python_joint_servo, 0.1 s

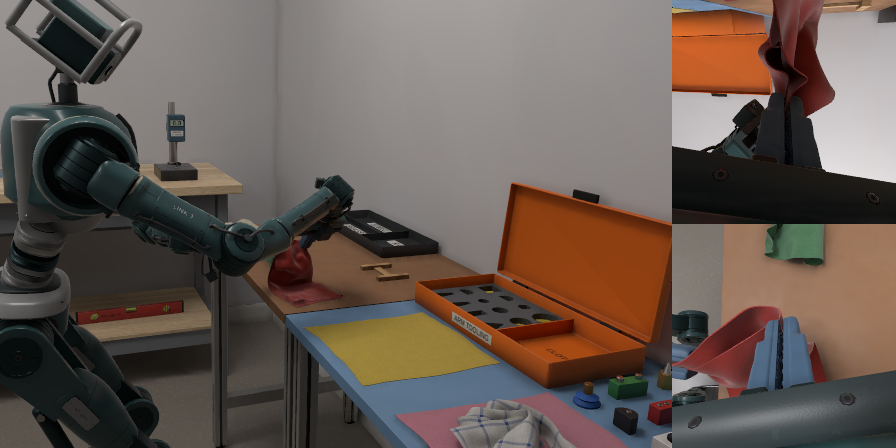R joints 56 14 -39 67 81 -88 118, 551 -16 110, -9 69 -72, 99 13 0, 2. L joints 36 19 -80 114 -40 -75 63, 462 -30 104, 97 -21 -14, 24 94 26, 3. Torso joints 365. Base. Camera 0 -1504 526, 38 90 -23, 92 -38 3
right.servo_j([0.979, 0.243, -0.683, 1.172, 1.418, -1.540, 2.060])
right.gripper.move(0.002)
left.servo_j([0.621, 0.330, -1.402, 1.992, -0.704, -1.317, 1.095])
left.gripper.move(0.003)
torso.move(0.365)
base.move(0.000, 0.000, 0.000)

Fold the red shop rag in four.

right.servo_j([0.934, 0.269, -0.643, 1.171, 1.450, -1.509, 2.019])
right.gripper.move(0.000)
left.servo_j([0.654, 0.293, -1.440, 1.939, -0.696, -1.334, 0.989])
left.gripper.move(0.000)
